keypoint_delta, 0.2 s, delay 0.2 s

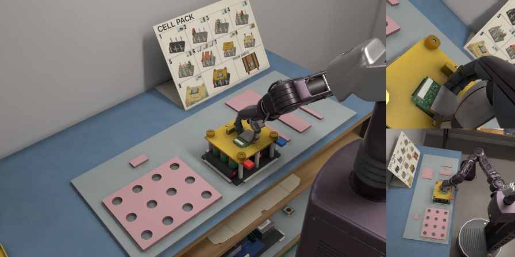R 118 742 840, -2 100 0, -64 -2 77, 34, tips 12 15 104, 20 62 106, 6 63 105, -8 34 50, -18 34 45. Base. Camera 1708, -3 65 76, 100 4 0

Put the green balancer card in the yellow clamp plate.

R500501500506499492494499507t500494500i500506500m500506500r500500500l500500500 B500500500
